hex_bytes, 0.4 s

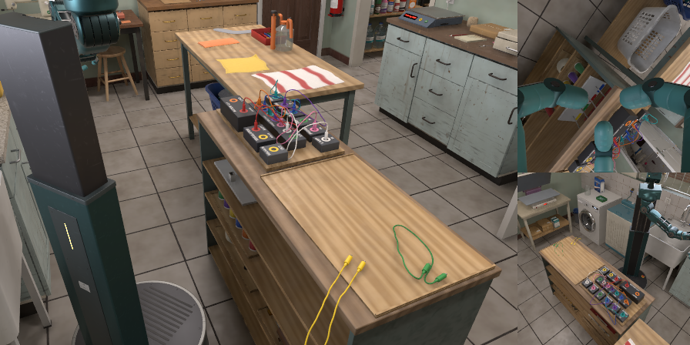R -677 573 1683, 42 82 39, 69 -57 45, 34, tips 0 -25 137, 22 13 137, -22 13 137. Base. Camera 1717, 1 54 84, 100 -1 0

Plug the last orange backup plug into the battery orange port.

80A8067FD800800800C54800800800800800800800800800CB17FF7FB
